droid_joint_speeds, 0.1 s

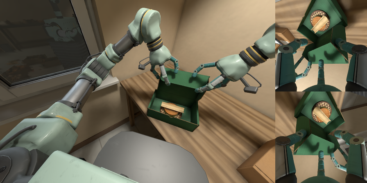R joints 95 48 -67 105 -106 106 110, 486 -157 231, 13 46 -88, -19 88 43, 84, tips 0 -53 147, 42 24 146, -42 24 147. L joints 86 18 -51 93 -130 124 100, 502 -9 230, 3 -47 -88, 38 82 -43, 85, tips 0 52 146, 43 -25 147, -43 -25 146. Torso joints 256. Base. Camera 104 23 495, 68 20 -70, 29 -96 0

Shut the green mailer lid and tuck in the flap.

[-0.30, 0.08, 0.29, -0.13, 0.31, -0.27, 0.37, 0.36, 0.000, -0.018, -0.001, 0.010, 0.004, -0.001, 0.000, 0.000, 0.000, -0.27, -0.01, 0.38, -0.04, 0.10, -0.14, 0.36, 0.38, 0.000, 0.014, 0.001, 0.000, 0.000, 0.000, -0.019, -0.011, -0.003, 0.000, 0.000, 0.000, 0.00]
